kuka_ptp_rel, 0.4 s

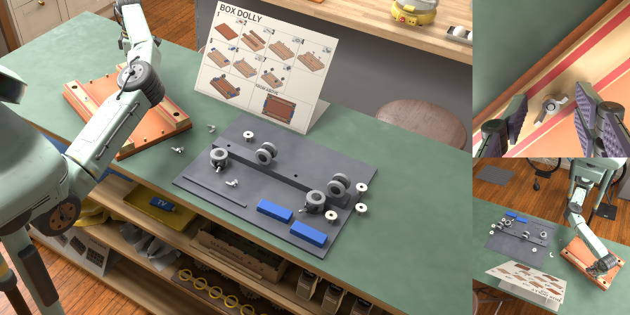R joints -2 111 -99 58 -67 93 112, 780 332 949, 0 0 -100, -80 -59 0, 45. Torso joints 618. Base. Camera -69 -778 1894, 56 45 -69, 65 -76 2

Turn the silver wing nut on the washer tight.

PTP_REL {A1 0.43, A2 -2.20, A3 4.14, A4 0.06, A5 -3.66, A6 2.10, A7 -51.05}
